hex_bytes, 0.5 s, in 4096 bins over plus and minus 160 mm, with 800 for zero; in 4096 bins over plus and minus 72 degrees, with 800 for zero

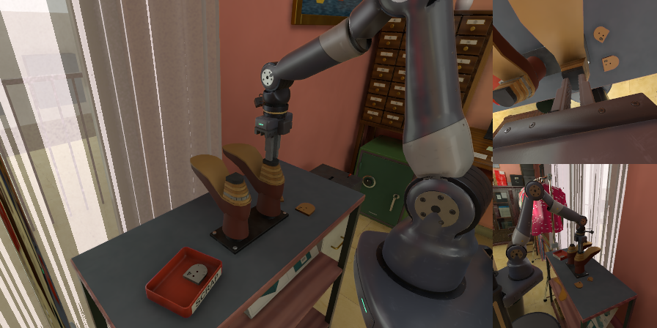R 83 349 748, 0 100 0, 69 0 72, 16. Camera 570, 1 45 89, 100 -3 0

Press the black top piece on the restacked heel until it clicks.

7F7806883800800800DED
